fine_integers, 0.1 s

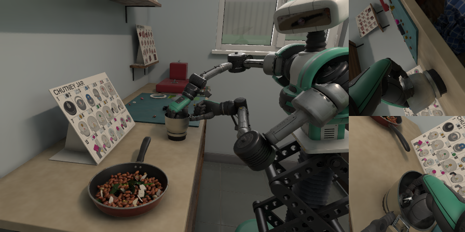R 545 -71 855, 4 -7 -100, 75 66 -2, 26, tips 15 19 124, 15 76 125, 6 44 75, -10 40 66, -21 39 61. L 481 -100 891, 86 40 -31, -42 91 1, 12, tips 15 -28 124, 15 -65 125, 7 -45 63, -10 -43 56, -22 -41 51. Base. Camera 394 934 1244, 15 -94 -32, -99 -17 3
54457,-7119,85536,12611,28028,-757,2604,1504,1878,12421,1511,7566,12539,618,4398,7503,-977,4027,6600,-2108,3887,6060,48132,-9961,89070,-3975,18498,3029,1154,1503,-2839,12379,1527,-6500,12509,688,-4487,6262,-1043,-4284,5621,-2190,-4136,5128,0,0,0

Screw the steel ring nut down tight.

54413,-7066,85400,7465,29796,-404,2719,1484,1692,12417,1506,7576,12537,616,4414,7633,-982,4015,6598,-2112,3903,6096,48189,-9922,89114,-3990,18485,2984,0,2092,-6345,10874,2169,-3028,10855,685,-4441,6287,-1065,-4313,5608,-2150,-4137,5127,-3,0,-3
